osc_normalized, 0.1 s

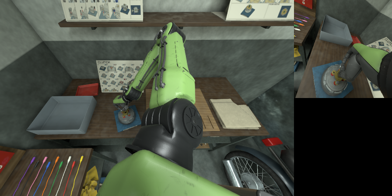R 385 -316 173, 0 9 -100, 100 -1 0, 1, tips 18 33 106, 19 55 108, 6 45 64, -10 43 57. Base. Head -66 52. Camera 80 -69 749, 25 -56 -79, -91 -41 0

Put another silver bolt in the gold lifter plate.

[-0.002, -0.002, -0.045, 0.000, 0.000, 0.000, 1.00, 0.000, 0.000, 0.000, 0.000, 0.000, 0.000, 0.000, 0.000, 0.000, 0.000, 0.000, 0.000, 0.000, 0.000, 0.000, 0.000, 0.000]
